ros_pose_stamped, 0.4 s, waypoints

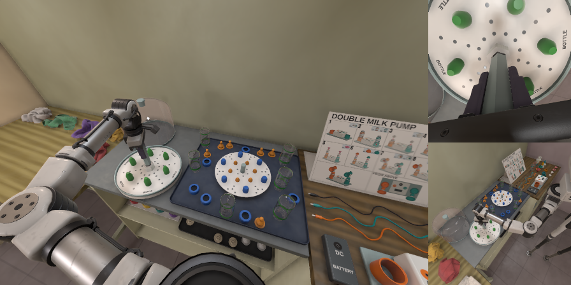R 754 296 126, 0 0 -100, -98 -20 0, 25. Base. Camera 254 -2 626, 75 -2 -66, -3 -100 0
pose: {position: {x: 0.7541, y: 0.2961, z: 0.1264}, orientation: {x: -0.775, y: 0.632, z: 0.001, w: 0.001}}
gripper: {position: 0.0254}
base: {forward: 0.0000, left: 0.0000, turn_left: 0.000}

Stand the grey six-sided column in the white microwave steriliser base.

pose: {position: {x: 0.7544, y: 0.2964, z: 0.1020}, orientation: {x: -0.774, y: 0.633, z: 0.000, w: 0.001}}
gripper: {position: 0.0004}
